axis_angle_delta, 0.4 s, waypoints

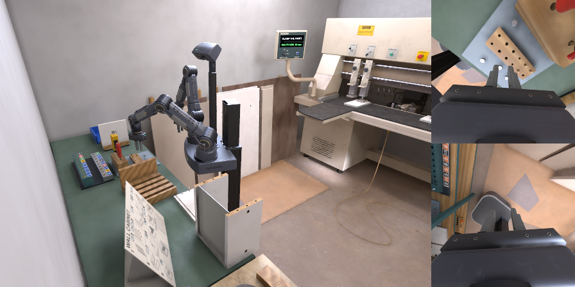R 152 -418 82, 0 0 -100, -71 -71 0, 34. L 491 -74 119, -1 0 -100, 86 -50 -1, 20. Base. Camera 395 1665 946, -23 -87 -43, -97 26 -1

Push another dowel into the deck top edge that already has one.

right position: 0.0 0.0 0.0; rotation: -0.17 -0.98 0.05 0.1
left position: 2.7 -6.0 -3.6; rotation: 0.03 -0.08 1.00 3.7
base: 0.0 0.0 0.0
